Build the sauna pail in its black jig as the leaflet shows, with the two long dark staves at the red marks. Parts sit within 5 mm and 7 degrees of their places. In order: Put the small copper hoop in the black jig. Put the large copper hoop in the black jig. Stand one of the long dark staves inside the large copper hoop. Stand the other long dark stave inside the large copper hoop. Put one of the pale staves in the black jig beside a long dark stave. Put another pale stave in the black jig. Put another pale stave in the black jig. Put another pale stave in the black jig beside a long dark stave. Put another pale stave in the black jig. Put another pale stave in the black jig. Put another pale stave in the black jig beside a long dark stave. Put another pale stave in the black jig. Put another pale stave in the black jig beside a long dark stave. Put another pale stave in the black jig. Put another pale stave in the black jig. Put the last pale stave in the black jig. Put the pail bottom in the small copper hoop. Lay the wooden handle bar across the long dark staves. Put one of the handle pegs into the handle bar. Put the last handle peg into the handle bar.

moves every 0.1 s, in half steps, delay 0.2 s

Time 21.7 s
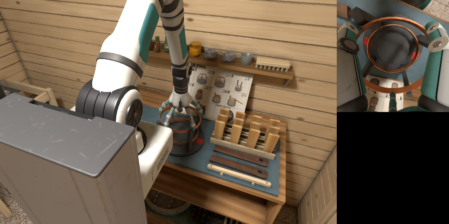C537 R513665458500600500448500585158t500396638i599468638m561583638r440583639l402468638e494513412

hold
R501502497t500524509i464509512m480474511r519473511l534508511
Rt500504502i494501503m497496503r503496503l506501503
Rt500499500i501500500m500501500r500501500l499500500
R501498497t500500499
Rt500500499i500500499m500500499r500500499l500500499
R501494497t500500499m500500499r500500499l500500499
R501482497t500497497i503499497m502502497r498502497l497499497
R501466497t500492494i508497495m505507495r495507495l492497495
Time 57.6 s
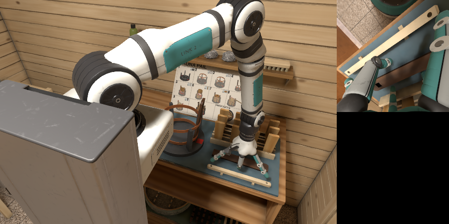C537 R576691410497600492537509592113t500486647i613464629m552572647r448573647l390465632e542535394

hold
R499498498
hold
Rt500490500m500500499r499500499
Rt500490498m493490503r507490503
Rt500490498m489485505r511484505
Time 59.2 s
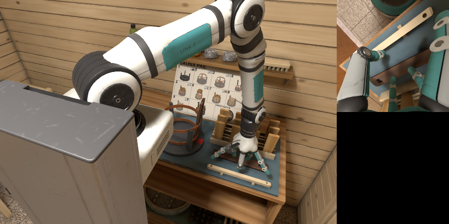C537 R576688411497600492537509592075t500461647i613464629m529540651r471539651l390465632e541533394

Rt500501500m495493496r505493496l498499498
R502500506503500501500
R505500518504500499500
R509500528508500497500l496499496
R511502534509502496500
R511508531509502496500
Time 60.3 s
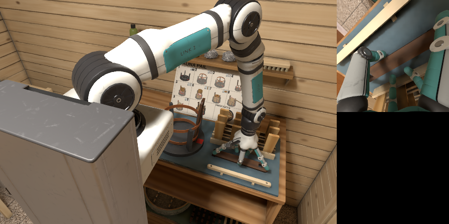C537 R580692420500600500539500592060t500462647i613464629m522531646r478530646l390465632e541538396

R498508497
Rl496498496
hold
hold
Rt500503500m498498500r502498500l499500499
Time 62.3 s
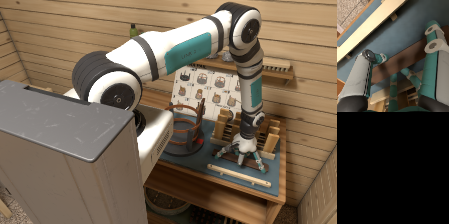C537 R580696420500600500539500592040t500472646i598468640m515523645r485523645l399467639e542541396

R483426478501498497500
R473406467500496493500i496501502r501489496
R464392457499496491500
R453386455499494491500
R442386457500494490500
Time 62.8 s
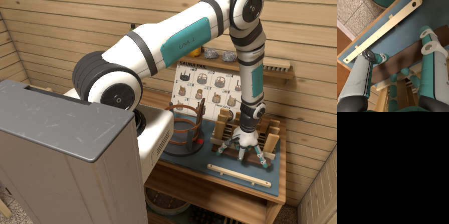C537 R576678414504600500537499593040t500471646i590470644m516523645r485523645l399467639e536519391

R434400470499494488500
R430424489499494488500t500515493m499489496r501488496l501501501
R429442502499494488500
R433456509499494491500
R440472514500494493500
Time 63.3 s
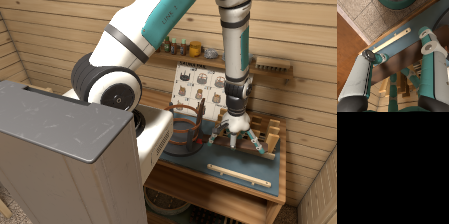C537 R561653407513599501532495595040t500471646i590470645m516523645r485523645l399467639e522497386

R442484518500496493500
R443488519500496493500m500488496r500488496
R440488522500496493500
R431490527500496490500
R426492533500496490500
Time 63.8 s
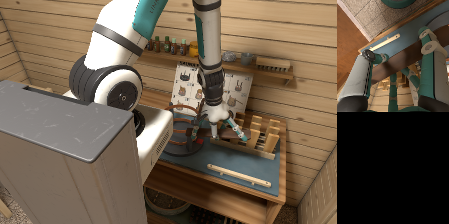C537 R545646412521598501526493596040t500471646i590470645m516522645r485523645l400467640e508488388

R419492538500494490500r499487496
R405490545501494487500
R392490551501492487500
R388490552500492486500
R389490551502492484500
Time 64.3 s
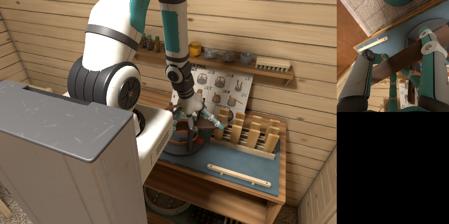C537 R521643424533594503520490598040t500471646i590470645m516522645r485523645l400467640e487486398

R394496547501488480500m501488497r499487496
R401502543500486476500
R409514537500482468500
R418524532502476460500
R431536520502472453500
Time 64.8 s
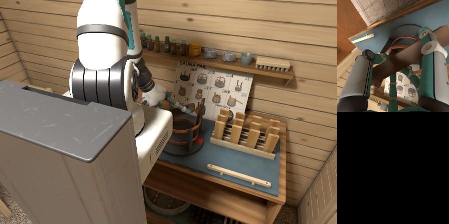C537 R495642437548587506509488599040t500471646i590470645m516522645r484523645l400467640e466489406

R448544509500470447500
R461548503502470446500m502488496r498487496
R468550500503470447500
R476546497501472451500
R485534496501480463500
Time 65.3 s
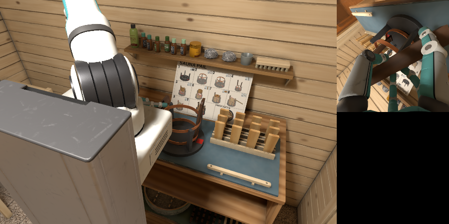C537 R478653443581553525476492597040t500471646i590470645m516522646r484523646l400467640e428521421

R491522497500488476500
R496510498499494488500
Rr497487496
hold
hold
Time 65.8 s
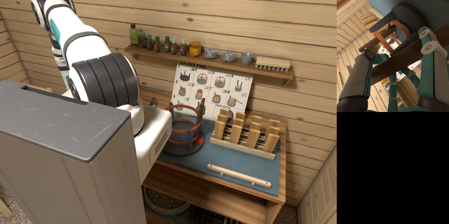C537 R474659443588532536462500592040t500471646i590470645m516522645r484522646l400467640e419537421

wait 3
R502498496
R503498498
hold
Rm503488496r496487496
hold
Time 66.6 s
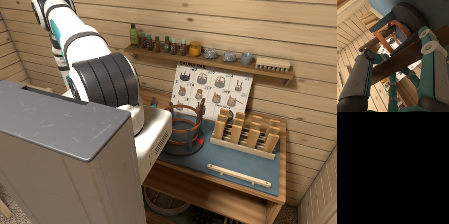C537 R475659443588532536462500592040t500471646i590470645m516522645r484522646l400467640e419537421

hold
R507508500
R515520504
R521530505
R522534507499498503500
R519530507
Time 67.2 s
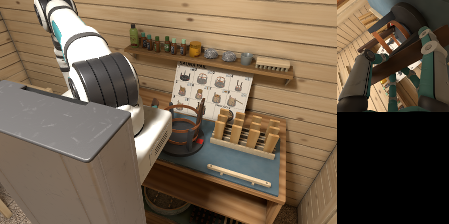C537 R477662444588532536462500592040t500471646i590470645m517522645r484522646l400467640e421541423

R512522504
R507514500
hold
hold
hold
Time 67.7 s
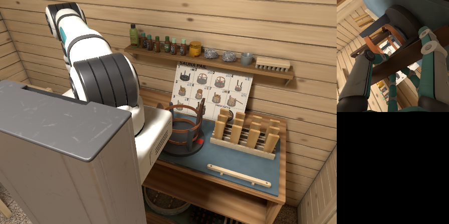C537 R480669445587533537461500592040t500471646i590470645m517522645r484522646l400467640e424546426

R502500499t500511495m502492498r499492497
Rt500503499m501498500r499497500l500501500
Rt500499500m500501500r499500500l501500500
R502498499r499500500l499500500
Rt500499500m501500500r499500500
Rm501500500r499501500l498500499
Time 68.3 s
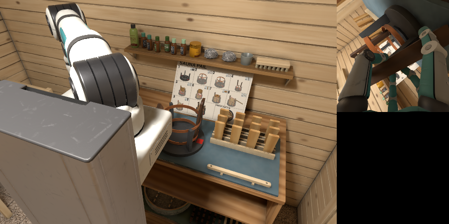C537 R480669445587533537461500592043t500469646i590470645m517523646r483523646l402467641e424547426

Rt500497500m503502500r498502500l501501501
R499496496t500495500i505499497m505506500r495506500l496500497
R487492492i517495490l495500497
R477486487501502502500i515496491r497504500l491497492
R471470486501510509500i516495489l491497493
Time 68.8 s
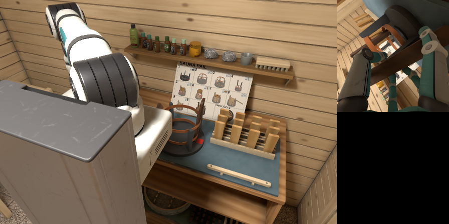C537 R480669445587533537461500592052t500465646i592470644m520527646r480527646l399467640e424546426

R474454486502520518500i510497492m500501500
R484436491503534529500m500501500
R498424497504544538500i503499497m500501500l496499497
R503418501506548544500m500500501l496499496
R506416501507550546500l496499496
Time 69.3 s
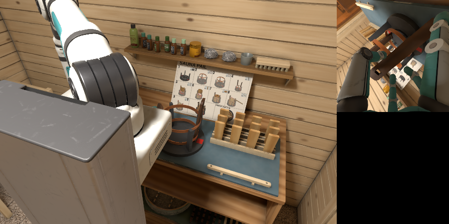C537 R473655442585550518484492598058t500464646i611464631m522530646r478530646l391465633e427523420

R508418502507554546500i503499497
R514424503506556549500
R522436507506556552500
R533450509507558553500
R542464512507560553500
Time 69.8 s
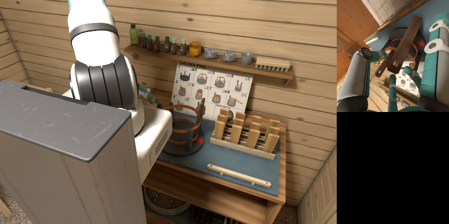C537 R475636442555583487537490592058t500464646i612464630m522530647r478530646l387464629e452492408

R550478517507560553500
R556490518507558553500
R558500518507558553500
R554502516508552548500
R548504514506544542500
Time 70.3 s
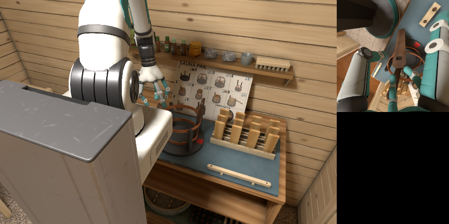C537 R487632447498598478580515559058t500464646i612463630m522530647r478530646l387464629e478487403

R534502508504532531500
R522502504503522519500
R511500502502512511500
hold
hold
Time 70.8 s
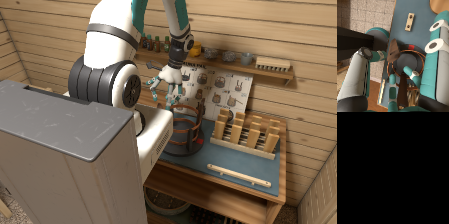C537 R494633450468594487587534536058t500464646i612463630m522530647r478530646l387464629e491491404

hold
hold
hold
R497510495t500501501i501500499m499499500
R491522494501500497500t500504501m497496500r502497501
R488528493t500505500m496496500
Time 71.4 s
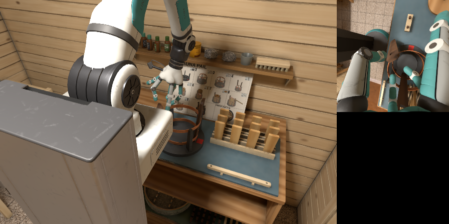C537 R494633450468594487587534536058t500464646i612463630m522530647r478530646l387464629e491491404

R488530493500502500500t500506500m496496500r503497501
R488530493500502500500t500506500m496496500r504496500
R491524494t500506500m497495500r504495500
Rt500506500m497495500r504495500
Rt500506500m497495500r503495500
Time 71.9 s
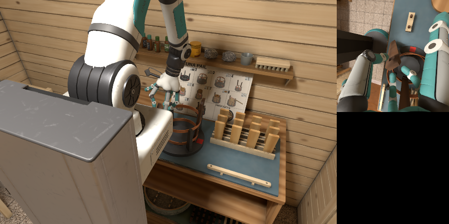C537 R491641449469594487587534536044t500471647i611464631m517524647r482526647l387464629e491494408

R501498497t500506500m497495500r504495500
Rt500506499m497495499r504495499
Rt500506499m496495499r504495499
R502498499t500506500m496496500r503495500
Rm497496500r503496500
